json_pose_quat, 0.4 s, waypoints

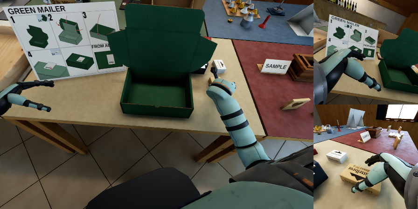R 432 -490 48, 64 -18 -74, -28 -96 -1, 77, tips 13 -5 105, 18 83 105, 4 85 105. L 473 165 202, -6 -89 -46, -100 5 4, 81, tips 13 10 103, 18 -89 104, 3 -89 105. Base. Head -21 50. Camera 136 -28 558, 48 -23 -84, -36 -93 5
{"right": {"position": [0.432, -0.490, 0.048], "rotation": [0.047, 0.924, -0.133, 0.354], "gripper": 0.077, "thumb": [0.013, -0.005, 0.105], "index": [0.018, 0.083, 0.105], "middle": [0.004, 0.085, 0.105]}, "left": {"position": [0.473, 0.165, 0.202], "rotation": [0.389, 0.596, -0.610, 0.347], "gripper": 0.081, "thumb": [0.013, 0.010, 0.103], "index": [0.018, -0.089, 0.104], "middle": [0.003, -0.089, 0.105]}, "base": [0.000, 0.000, 0.000], "head": [-0.367, 0.872]}

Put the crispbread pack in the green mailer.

{"right": {"position": [0.438, -0.492, 0.022], "rotation": [0.048, 0.924, -0.132, 0.354], "gripper": 0.061, "thumb": [0.013, 0.003, 0.105], "index": [0.018, 0.074, 0.105], "middle": [0.004, 0.076, 0.105]}}
